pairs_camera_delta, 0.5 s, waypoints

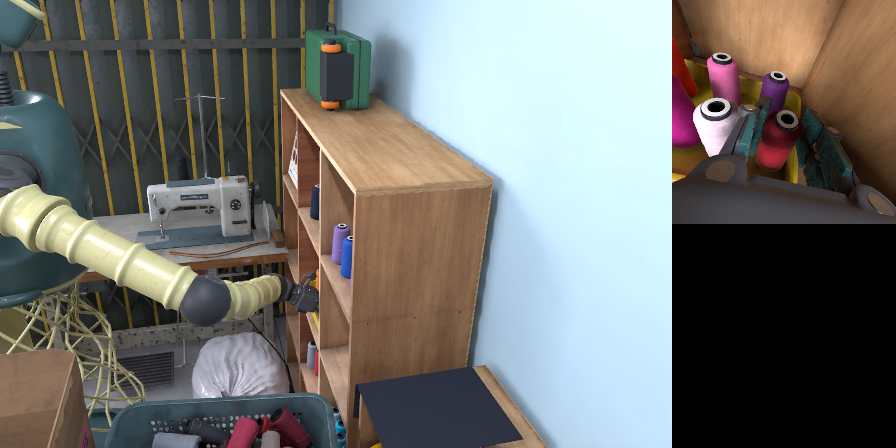R 4 271 1802, 86 33 39, 24 42 -88, 43. Base. Camera 1108, 2 -91 -42

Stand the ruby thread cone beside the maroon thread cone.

position x=-16 y=-53 z=-27 grip=-13 | base forward=+0 left=+0 turn_left=+0.0
